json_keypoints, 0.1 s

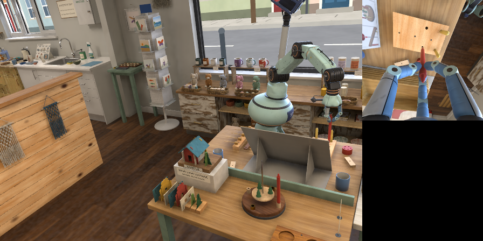R 401 -479 198, 0 0 -100, 31 95 0, 8, tips 0 -11 145, 10 6 145, -11 6 146. Base. Camera 620 -2090 987, -55 72 -42, 83 55 -14
{"arm": {"points": [401.1, -478.3, 317.7, 397.1, -492.0, 197.8, 405.6, -465.5, 197.7], "thumb": [0.0, -11.2, 145.3], "index": [10.5, 6.1, 145.4], "middle": [-10.7, 6.2, 145.5]}, "base": [0.0, 0.0, 0.000]}

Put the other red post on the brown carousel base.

{"arm": {"points": [375.9, -473.3, 348.7, 372.4, -482.1, 228.7, 379.6, -463.4, 228.8], "thumb": [0.0, 2.3, 137.6], "index": [-6.5, -4.0, 134.4], "middle": [7.1, -4.1, 133.6]}, "base": [-0.2, -0.1, 0.000]}
